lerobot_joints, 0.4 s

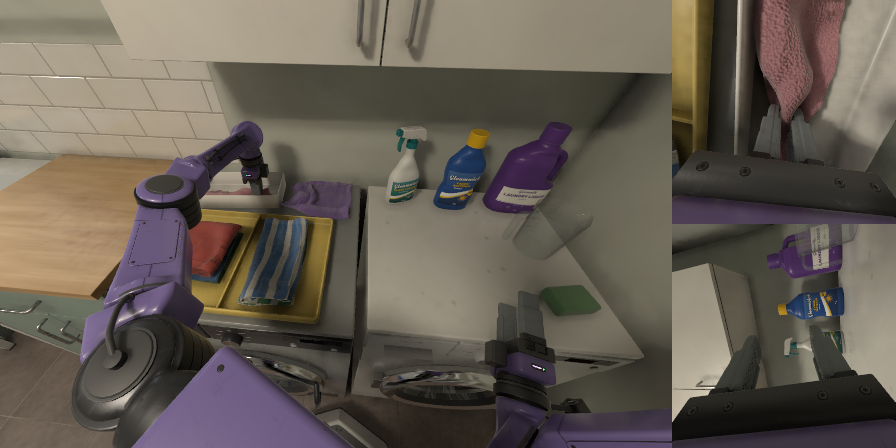R joints 125 18 21 143 -146 -137 111, 463 -134 150, 97 19 17, 17 4 -99, 59. L joints 95 59 73 41 -52 -101 -46, 540 630 35, -3 6 -100, 85 52 1, 14. Torso joints 706. Base. Head 32 46. Camera 118 43 573, 59 37 -72, 53 -85 0
{"right_j1.pos": 125.1, "right_j2.pos": 18.4, "right_j3.pos": 20.8, "right_j4.pos": 143.0, "right_j5.pos": -145.8, "right_j6.pos": -136.5, "right_j7.pos": 110.5, "right_grip.pos": 63, "left_j1.pos": 94.6, "left_j2.pos": 59.5, "left_j3.pos": 73.3, "left_j4.pos": 41.4, "left_j5.pos": -51.5, "left_j6.pos": -101.1, "left_j7.pos": -46.0, "left_grip.pos": 15, "t1.pos": 705.6, "forward.pos": 0.0, "left.pos": 0.0, "turn_left.pos": 0.0, "pan.pos": 32.0, "tilt.pos": 46.1}

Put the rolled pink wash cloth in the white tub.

{"right_j1.pos": 125.1, "right_j2.pos": 18.4, "right_j3.pos": 20.9, "right_j4.pos": 142.9, "right_j5.pos": -145.8, "right_j6.pos": -136.5, "right_j7.pos": 110.5, "right_grip.pos": 63, "left_j1.pos": 93.8, "left_j2.pos": 58.0, "left_j3.pos": 72.4, "left_j4.pos": 40.8, "left_j5.pos": -55.2, "left_j6.pos": -94.4, "left_j7.pos": -47.6, "left_grip.pos": 13, "t1.pos": 705.5, "forward.pos": 0.0, "left.pos": 0.0, "turn_left.pos": 0.0, "pan.pos": 32.0, "tilt.pos": 46.1}
